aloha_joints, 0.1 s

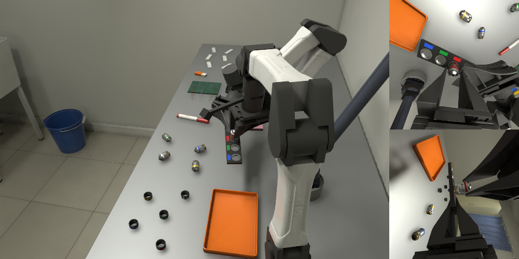R joints 21 -30 165 -24 37 68, 222 -68 136, 25 94 -22, -4 23 97, 7. L joints 71 9 86 72 88 -83, 213 -30 165, 4 -23 -97, 44 -87 23, 31. Camera 153 681 687, 19 -79 -59, -98 -22 -3
[1.236, 0.154, 1.500, 1.251, 1.529, -1.445, 0.41, 0.359, -0.526, 2.879, -0.419, 0.653, 1.179, 0.10]

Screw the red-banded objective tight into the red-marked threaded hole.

[1.223, 0.214, 1.421, 1.270, 1.527, -1.044, 0.41, 0.359, -0.526, 2.879, -0.419, 0.653, 1.179, 0.00]
